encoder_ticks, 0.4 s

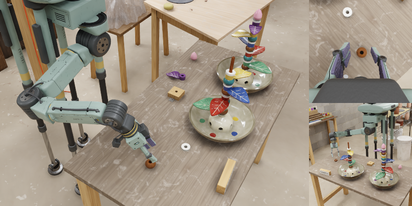R joints 95 75 -79 111 94 -81 -31, 660 -219 78, 33 34 -88, 71 -70 0, 58. Torso joints 592. Base. Camera 1083 -851 998, -40 63 -67, 84 55 0
3126,2904,1149,3314,3123,1124,1697,58,592,0,0,2048

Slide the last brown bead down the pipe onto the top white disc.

3132,2898,1145,3306,3118,1123,1686,58,592,0,0,2048
